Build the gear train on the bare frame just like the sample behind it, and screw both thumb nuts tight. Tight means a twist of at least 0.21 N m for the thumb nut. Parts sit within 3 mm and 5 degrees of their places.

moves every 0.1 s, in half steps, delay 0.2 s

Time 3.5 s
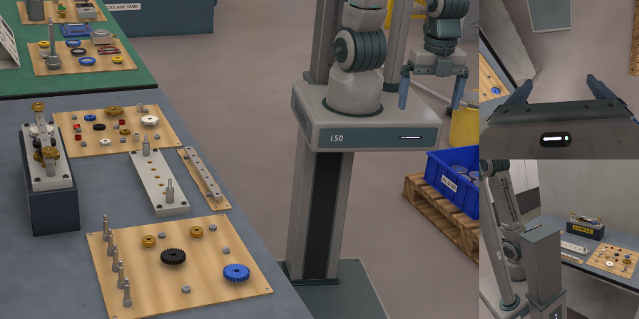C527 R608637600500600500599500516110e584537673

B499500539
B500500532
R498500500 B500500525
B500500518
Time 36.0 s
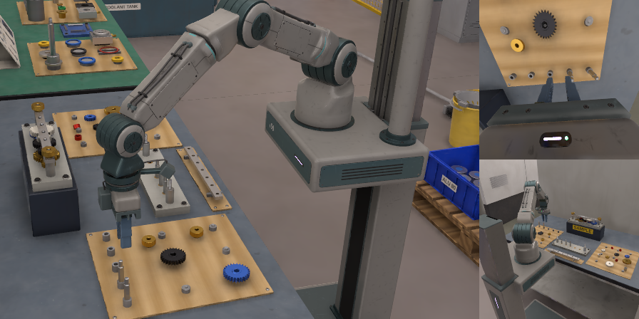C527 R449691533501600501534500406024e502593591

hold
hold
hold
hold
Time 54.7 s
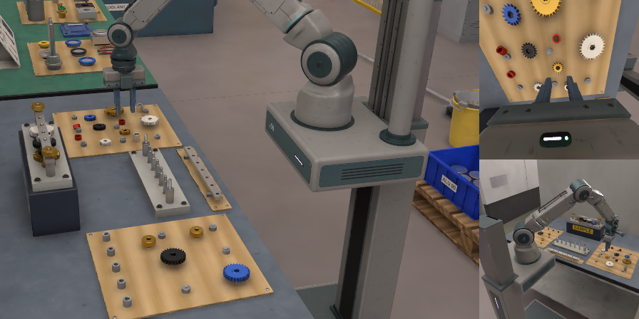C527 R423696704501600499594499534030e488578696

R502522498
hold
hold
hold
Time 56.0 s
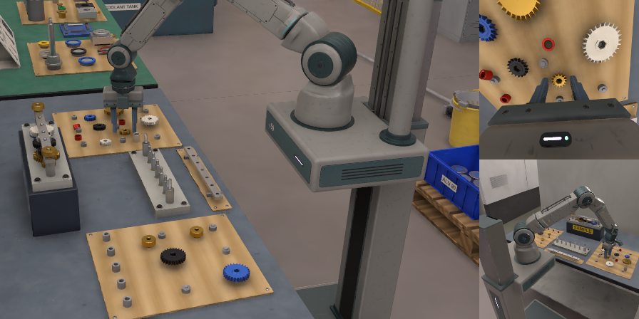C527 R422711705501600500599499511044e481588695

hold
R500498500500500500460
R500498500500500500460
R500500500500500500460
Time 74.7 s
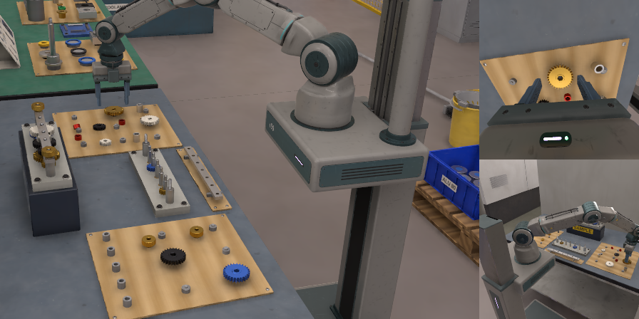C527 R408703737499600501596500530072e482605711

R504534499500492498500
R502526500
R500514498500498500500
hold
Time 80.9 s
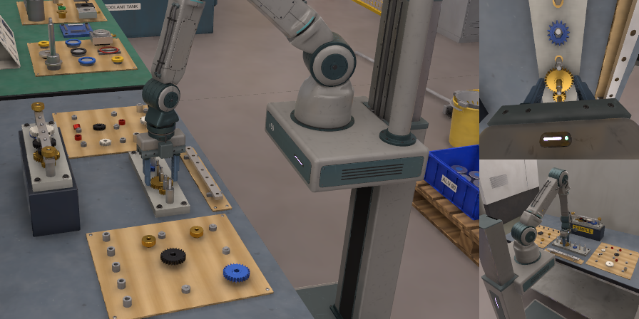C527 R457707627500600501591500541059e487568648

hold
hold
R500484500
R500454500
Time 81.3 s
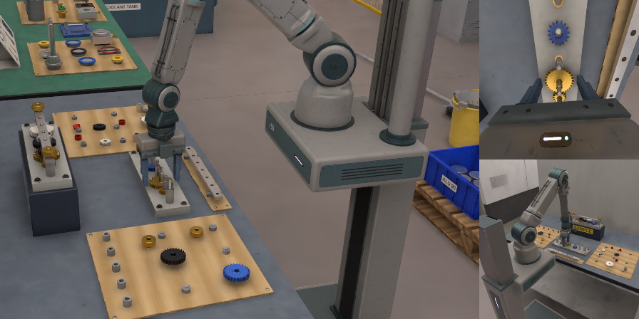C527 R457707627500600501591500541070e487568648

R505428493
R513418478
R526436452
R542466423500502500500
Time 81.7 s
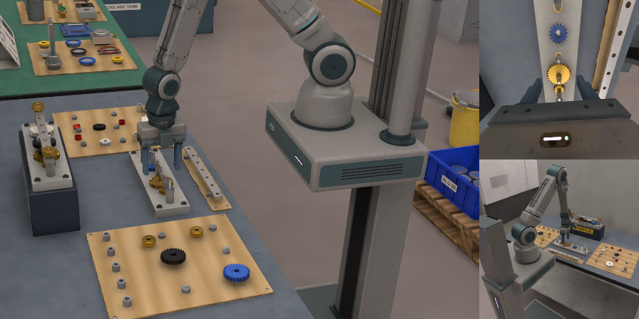C527 R458697626500600501591500541070e492563650

R554490403
R556500395500502500500
R555500397500502500500
R555500397500504500500
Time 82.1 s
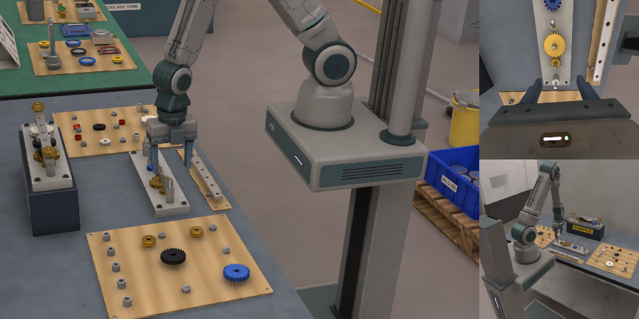C527 R466690610499600501591500541070e499557644

R557500397
R557502397498502500500
R557500397498502500500
R555500397498504500500
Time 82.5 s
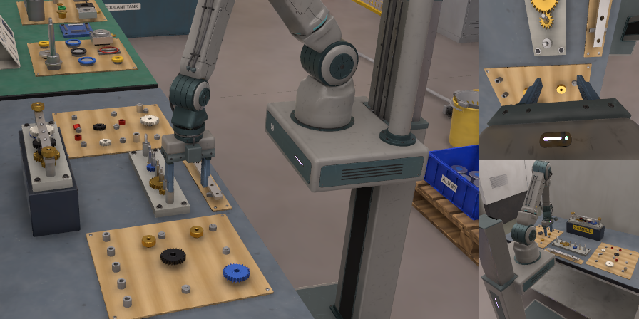C527 R477691590499600502592500539070e504558630

R557500397
R557500397
R555500397500502500500
R555500397
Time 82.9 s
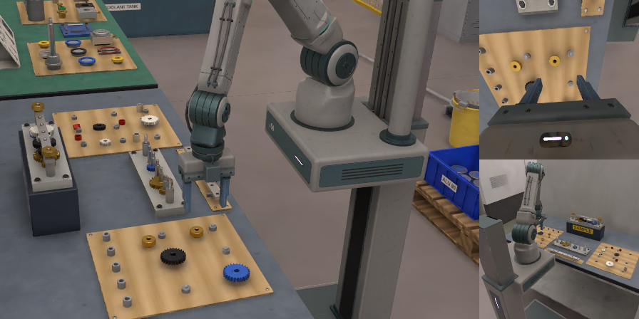C527 R489691569499600501593500537070e509561618

R555502399500504500500
R557504399
R547520416498502500500
R532544443
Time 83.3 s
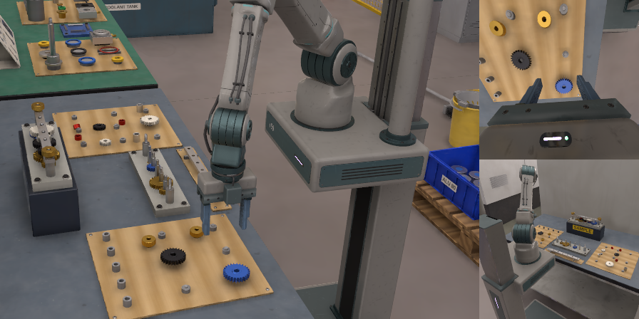C527 R500691549499600501594500535070e514565605

R513560474
R504560493
R500544500
R500522500
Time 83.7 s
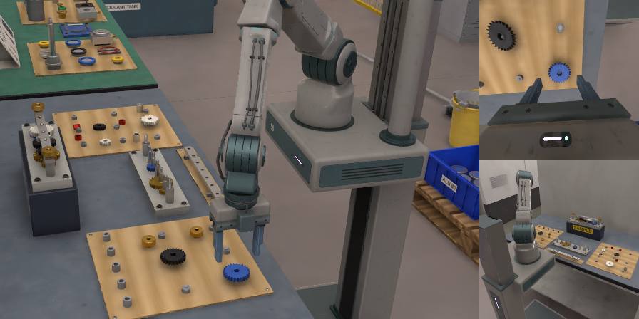C527 R505701538500600501594500534070e516575594

hold
hold
hold
R500510502500488500503
R499518504500476500500
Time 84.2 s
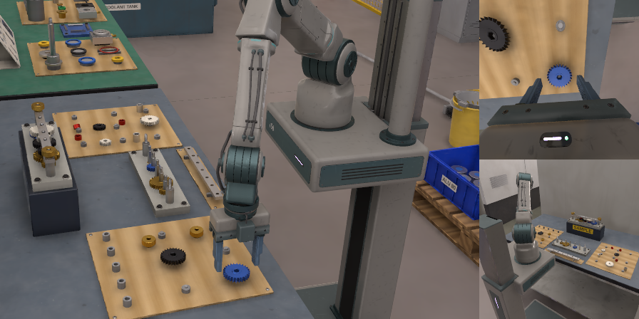C527 R505704538500600500594500535070e515577592

R499526504500480500495
R500526502500490500500
R500518502
R500508500
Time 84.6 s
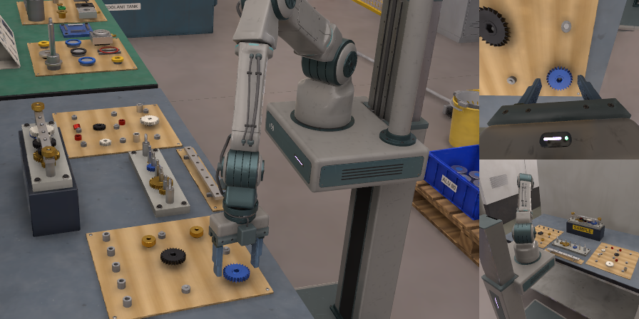C527 R505707538500600500590500545073e514579592

hold
hold
hold
hold
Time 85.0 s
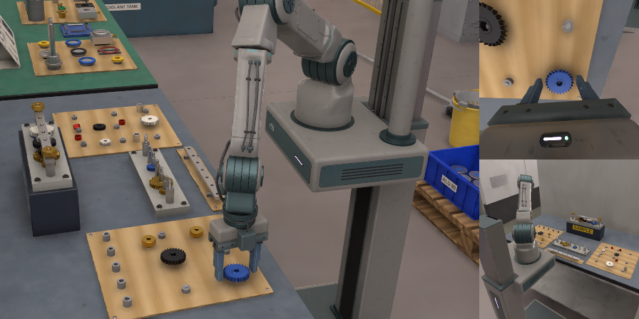C527 R505709539500600500589500546068e513581591

R500500500500500500460
R500500500500500500460
R500500500500500500460
R500498502500500500490
R500498502500500500490
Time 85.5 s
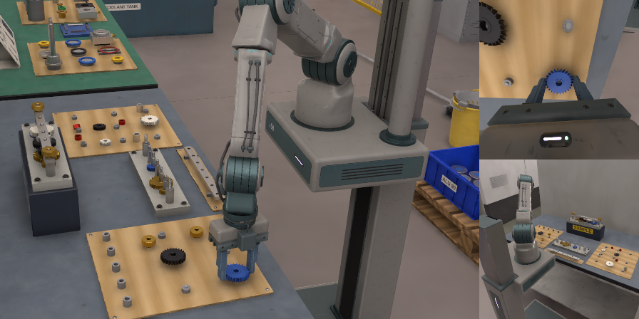C527 R505709538500600500589500546054e513581591

R500500500500500500490
R500484500
R500454500
R498424502
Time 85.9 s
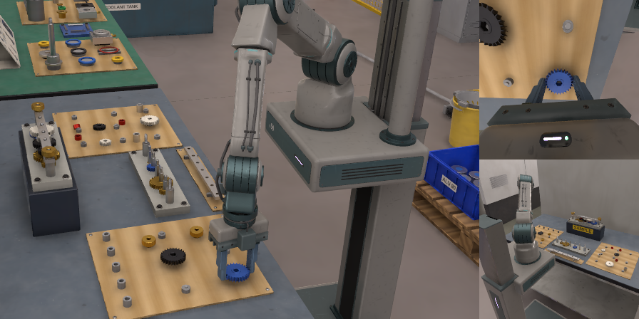C527 R505709539500600501589500546054e513580591

R497410505
R489422526
R472448560
R456474587
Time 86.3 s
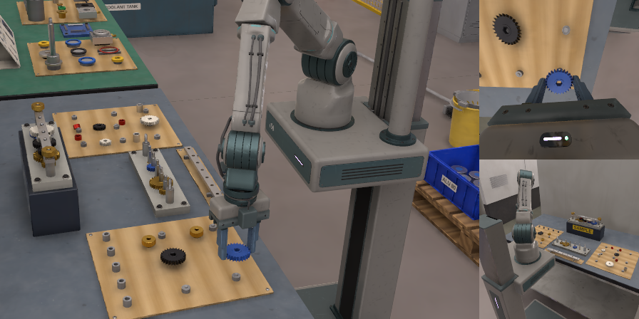C527 R505694539499600500589500546054e515573596

R447490600
R447496604
R449500604500502500500
R449500604
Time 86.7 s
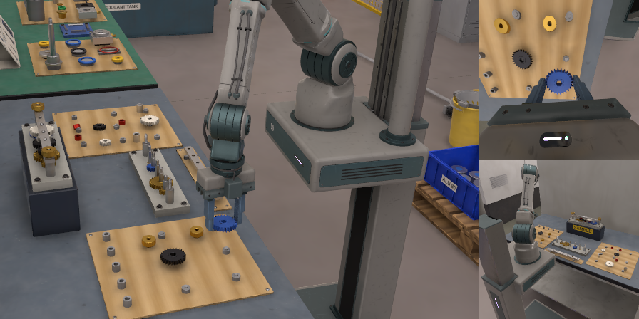C527 R496689556500600500589500546054e512564608

R447500604
R447498604
R447500604
R449500604
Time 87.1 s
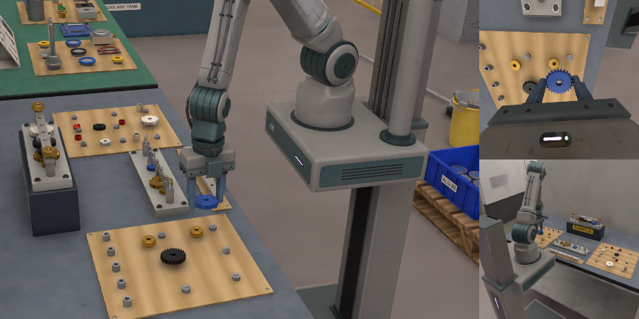C527 R486689577500600500589500545054e508559621

R449500604
R448500606
R446500605
R447500604502502500500e486496558
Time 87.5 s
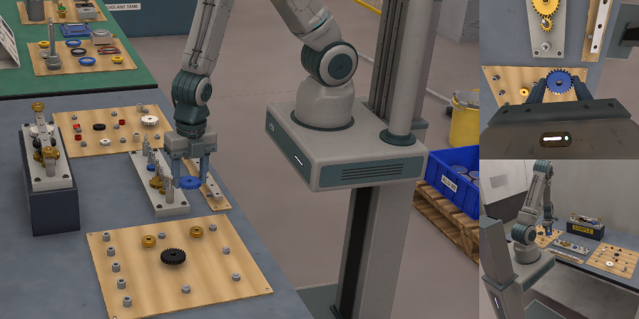C527 R476689598500600500589500545054e504557634

R447498604e488498559
R449498604e488500561
R447500604e487504567
R447500604e485506566
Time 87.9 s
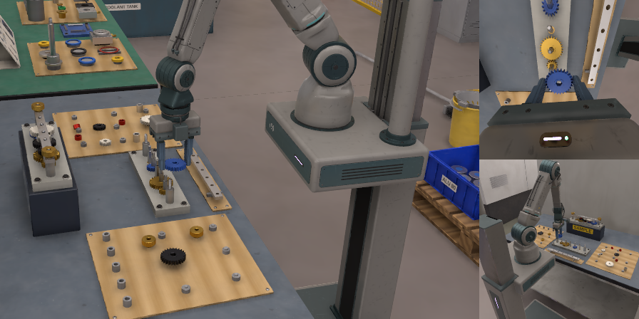C527 R465689619500600501590500544054e501556646

R447500604e487508565
R449500604e489510565
R449502602e489514563
R456504589e489516555
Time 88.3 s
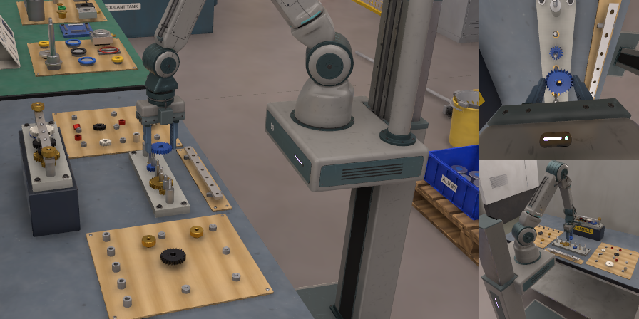C527 R455689640500600501590500544054e498557660

R469512565e486516538
R482516537e488514520
Re493508507
hold
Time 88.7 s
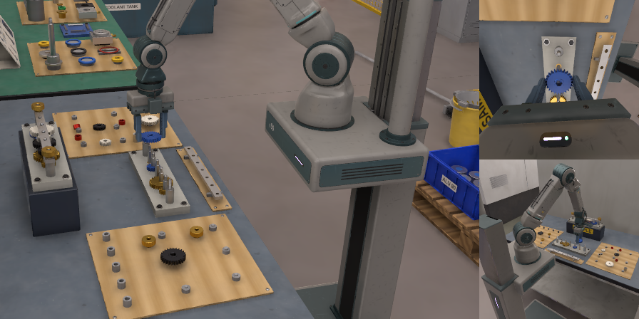C527 R447691656500600501590500544054e495560671

hold
R500500500
hold
R500506500
R502514498
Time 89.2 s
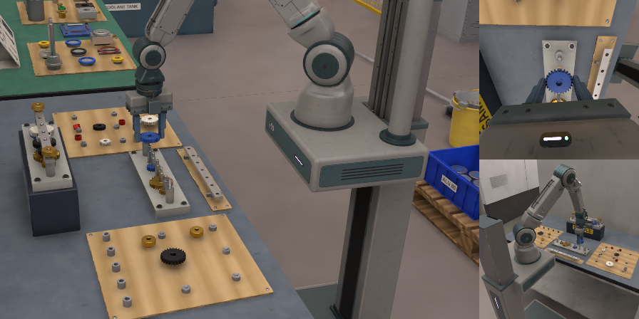C527 R446692657500600501590500544054e495561672

R502518498
R502518500500500498500
R500520500
R500524500
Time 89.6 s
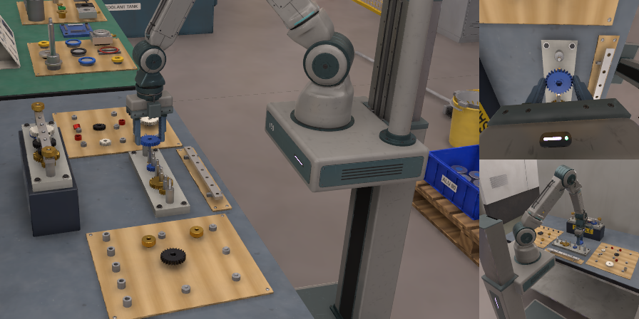C527 R447694656500600501590500544054e493563672

R500526500
R500524500
R500526500500506500500
R500530502500512500500
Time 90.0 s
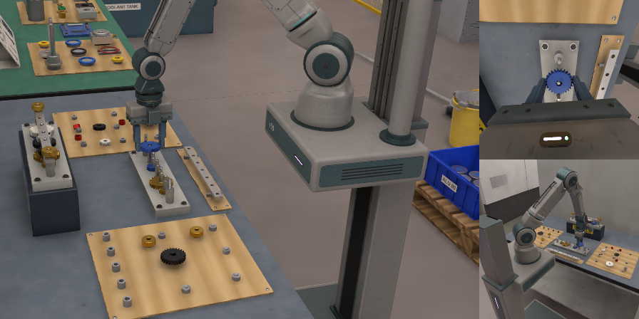C527 R447699656501600501590499544054e490566671

R500532502
R500530500
R498524498
R500520498
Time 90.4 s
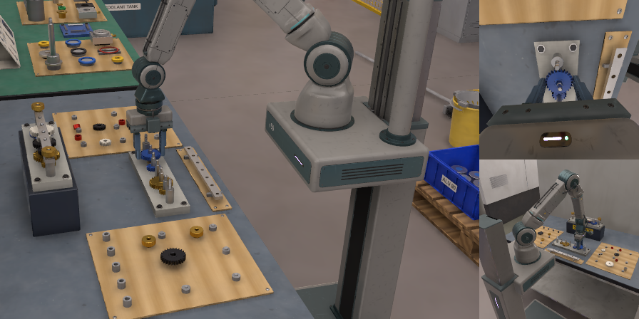C527 R447705657501600501592499539054e486569670

hold
hold
hold
hold
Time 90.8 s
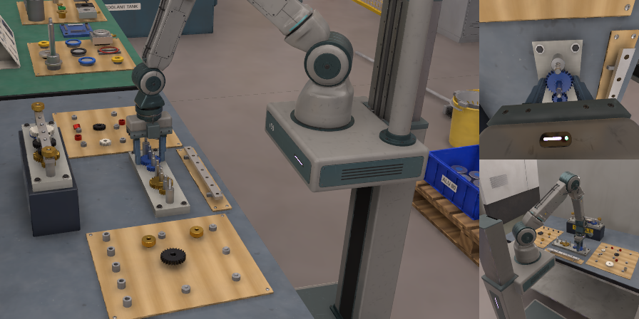C527 R447708656501600501592499539054e484572670

hold
R500500500500500500514
R500500500500500500511
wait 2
R500496500
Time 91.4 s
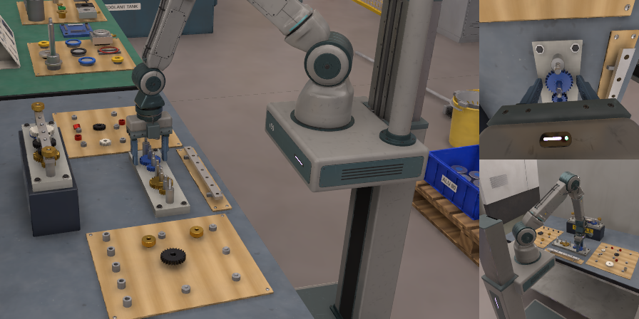C527 R447708656501600501592499539065e484572669

R500472500
R500442502
R496420507
R493418517
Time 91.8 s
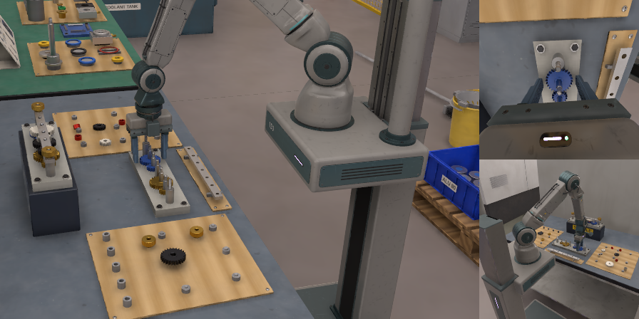C527 R446703656501600501592499539065e487568670

R478440547498502500500
R466468579
R457492602500502500500
R455500603500502500500
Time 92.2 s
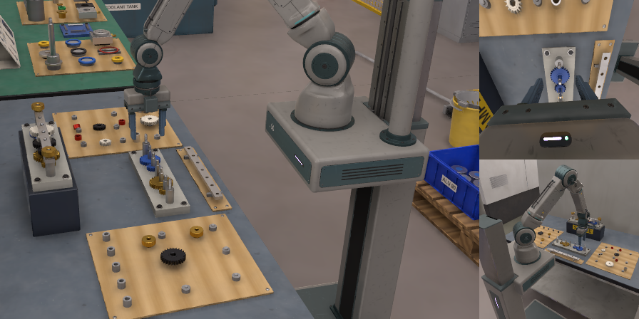C527 R444691662500600500592499539065e494562674

R455502603
R455500603500504500500
R454500605
R455500603
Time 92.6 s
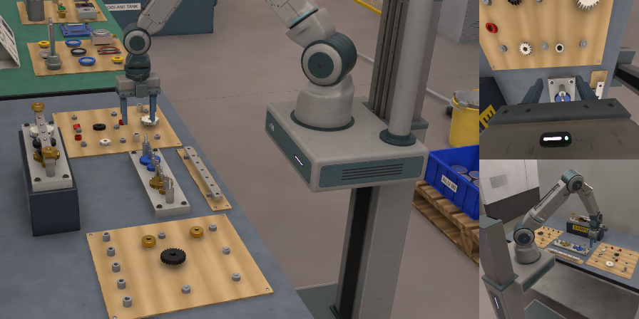C527 R435691683501600500593499538065e494567687

R455502603502502502500
R455502603502504502500
R455502601
R456508595500502500500
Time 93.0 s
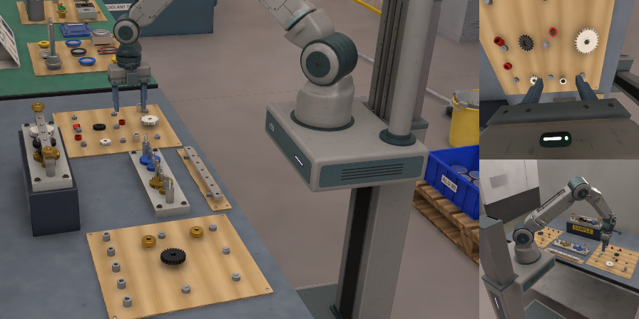C527 R426691704500600500593500536065e492574697

R467530571
R481552543
R493560517
R497552505
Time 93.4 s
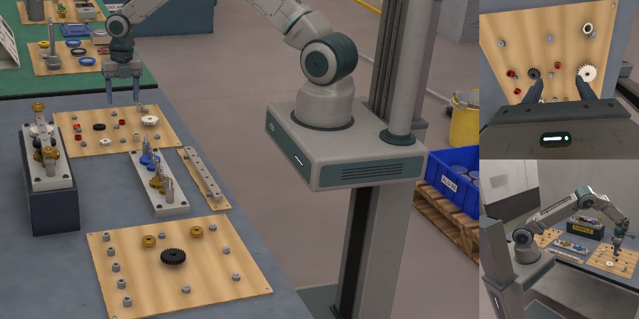C527 R419694721501600500594499535065e490585706

R500532500
hold
hold
hold
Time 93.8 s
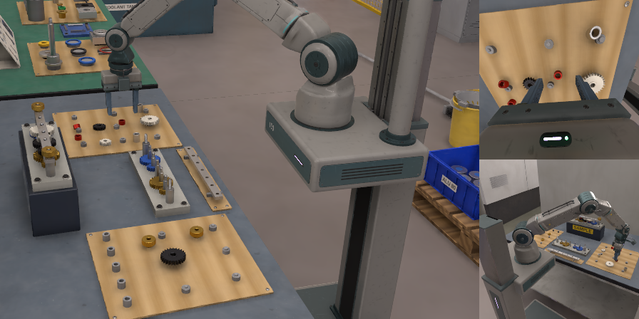C527 R418703722500600500594500535065e486592708

hold
R500506500500502500467
R498514500
R498518500
R498518500
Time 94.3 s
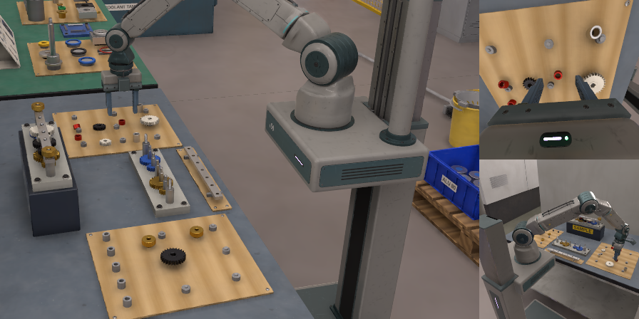C527 R418704722500600500594500534033e486593708

R500518500
R500520500
R498524500
R498524500
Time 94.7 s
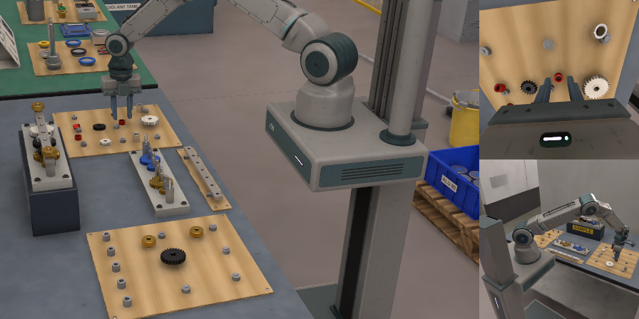C527 R418708722500600500594500534032e485595708

R500518500
hold
hold
hold
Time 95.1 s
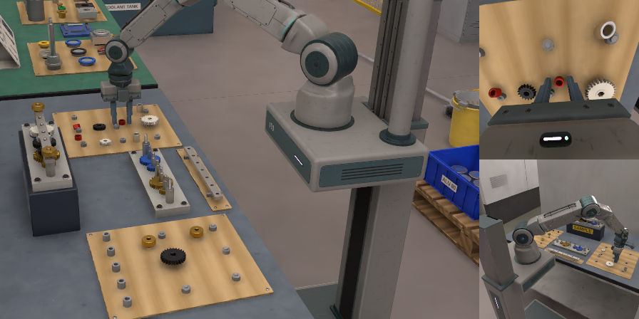C527 R417712722500600500594500534032e484598708

hold
R500500500500500500468
hold
hold
hold
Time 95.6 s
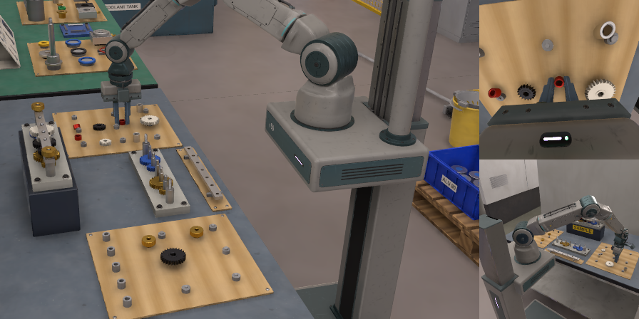C527 R417712722500600500594500534019e484598708

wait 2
R500482500
R500454500
R500424500
R500410500
R507416483
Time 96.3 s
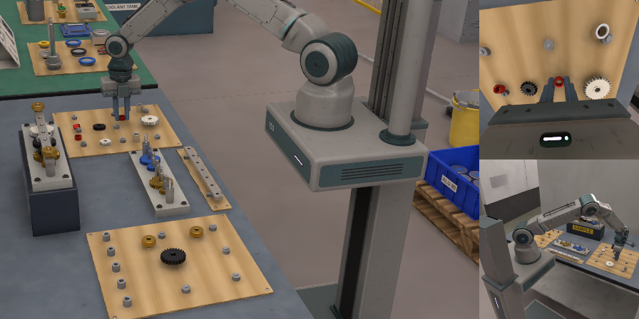C527 R417706722500600500594500534019e485595708

R520434453
R532458423
R540480404
R545496397
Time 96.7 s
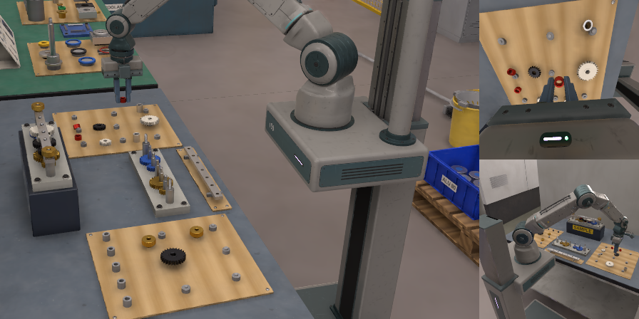C527 R420691716500600500594500534019e490583705

R546500393
R546498393
R544498393
R544500393
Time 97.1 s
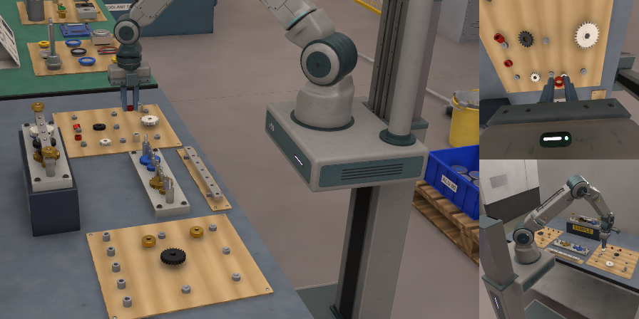C527 R429690696500600501594500534019e493572695

R544500393
R546500393
R546498393
R546500393
